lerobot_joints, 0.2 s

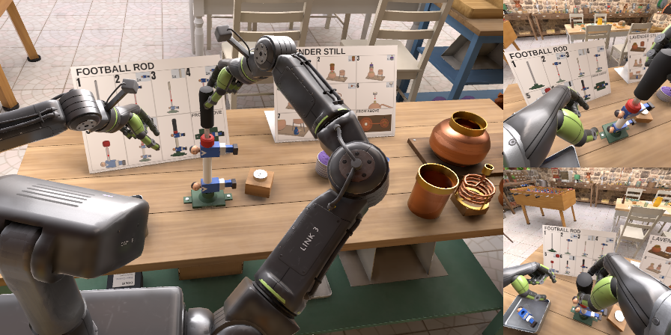R joints -42 138 60 73 134 -58 31, 572 -186 1103, -5 55 -83, 100 7 -1, 16, tips 15 25 124, 15 69 125, 7 45 63, -10 43 56, -22 41 51. L joints 113 22 -93 89 81 -56 93, 561 -59 1000, 3 -59 -81, -100 -8 2, 25, tips 15 -19 124, 15 -75 125, 6 -44 74, -10 -40 66, -22 -39 60. Torso joints 243. Base. Camera -266 -178 1609, 76 -11 -65, -9 -99 6
{"right_j1.pos": -42.3, "right_j2.pos": 138.1, "right_j3.pos": 59.7, "right_j4.pos": 72.9, "right_j5.pos": 134.2, "right_j6.pos": -57.9, "right_j7.pos": 31.2, "right_grip.pos": 17, "right_thumb_x.pos": 15.1, "right_thumb_y.pos": 25.4, "right_thumb_z.pos": 123.9, "right_index_x.pos": 15.1, "right_index_y.pos": 68.7, "right_index_z.pos": 124.9, "right_middle_x.pos": 6.7, "right_middle_y.pos": 44.9, "right_middle_z.pos": 62.8, "right_ring_x.pos": -10.0, "right_ring_y.pos": 43.2, "right_ring_z.pos": 55.7, "right_little_x.pos": -21.7, "right_little_y.pos": 41.4, "right_little_z.pos": 51.2, "left_j1.pos": 112.6, "left_j2.pos": 22.4, "left_j3.pos": -93.3, "left_j4.pos": 89.3, "left_j5.pos": 80.7, "left_j6.pos": -55.5, "left_j7.pos": 92.8, "left_grip.pos": 26, "left_thumb_x.pos": 15.0, "left_thumb_y.pos": -18.9, "left_thumb_z.pos": 124.1, "left_index_x.pos": 15.1, "left_index_y.pos": -74.8, "left_index_z.pos": 125.1, "left_middle_x.pos": 6.1, "left_middle_y.pos": -43.8, "left_middle_z.pos": 74.4, "left_ring_x.pos": -10.3, "left_ring_y.pos": -39.9, "left_ring_z.pos": 66.1, "left_little_x.pos": -21.6, "left_little_y.pos": -38.7, "left_little_z.pos": 59.9, "t1.pos": 243.0, "forward.pos": 0.0, "left.pos": 0.0, "turn_left.pos": 0.0}

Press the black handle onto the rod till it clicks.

{"right_j1.pos": -42.3, "right_j2.pos": 138.1, "right_j3.pos": 59.7, "right_j4.pos": 72.9, "right_j5.pos": 134.1, "right_j6.pos": -57.8, "right_j7.pos": 31.2, "right_grip.pos": 1, "right_thumb_x.pos": 16.1, "right_thumb_y.pos": 40.8, "right_thumb_z.pos": 120.1, "right_index_x.pos": 17.2, "right_index_y.pos": 53.5, "right_index_z.pos": 121.1, "right_middle_x.pos": 6.7, "right_middle_y.pos": 44.9, "right_middle_z.pos": 62.7, "right_ring_x.pos": -10.1, "right_ring_y.pos": 43.5, "right_ring_z.pos": 55.4, "right_little_x.pos": -21.2, "right_little_y.pos": 41.2, "right_little_z.pos": 51.5, "left_j1.pos": 112.6, "left_j2.pos": 22.4, "left_j3.pos": -93.3, "left_j4.pos": 89.3, "left_j5.pos": 80.8, "left_j6.pos": -55.5, "left_j7.pos": 92.8, "left_grip.pos": 27, "left_thumb_x.pos": 15.1, "left_thumb_y.pos": -18.4, "left_thumb_z.pos": 124.2, "left_index_x.pos": 15.0, "left_index_y.pos": -74.9, "left_index_z.pos": 125.1, "left_middle_x.pos": 5.7, "left_middle_y.pos": -43.5, "left_middle_z.pos": 74.2, "left_ring_x.pos": -10.3, "left_ring_y.pos": -39.9, "left_ring_z.pos": 66.0, "left_little_x.pos": -21.4, "left_little_y.pos": -38.6, "left_little_z.pos": 60.0, "t1.pos": 243.1, "forward.pos": 0.0, "left.pos": -0.1, "turn_left.pos": 0.0}
